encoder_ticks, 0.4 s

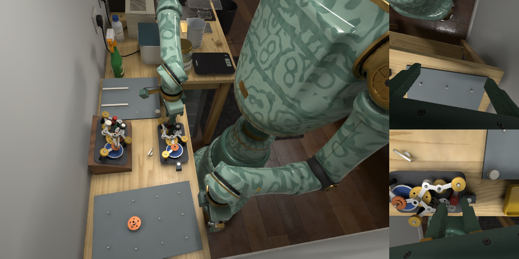R joints 65 20 -102 97 85 -87 -79, 356 -54 93, 1 1 -100, 15 -99 0, 25. L joints -7 7 2 118 61 -140 51, 298 277 92, 0 1 -100, 9 100 1, 110. Torso joints 462. Base. Camera 449 394 731, -22 -50 -84, -97 23 12
2784,2279,889,3154,3016,1058,1147,25,1973,2130,2068,3395,2746,454,2623,110,462,0,0,2048

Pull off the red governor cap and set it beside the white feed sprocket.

2766,2274,887,3129,2996,1077,1129,25,1972,2130,2068,3395,2746,454,2623,110,462,0,0,2048
